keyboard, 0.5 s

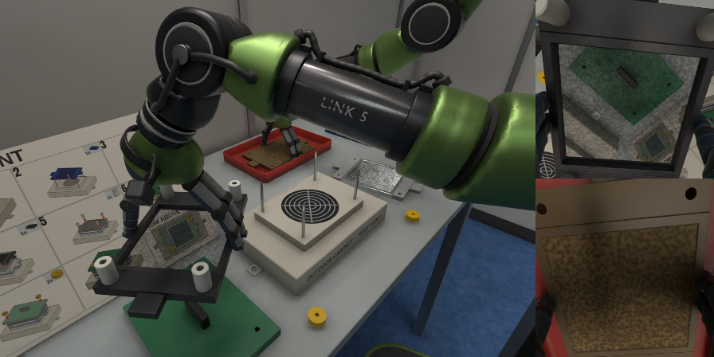R 18 452 893, 0 100 0, 68 0 -74, 126, tips 0 -78 144, 12 76 145, -12 76 145. L -126 276 317, 0 100 0, -99 0 12, 126, tips 0 77 144, 12 -77 145, -12 -77 145. Base. Camera 467, -2 53 85, 100 4 0

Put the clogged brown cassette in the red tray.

R> r24 thumb 0 -29 -10 index 0 27 -8 middle 0 28 -8 L> x4
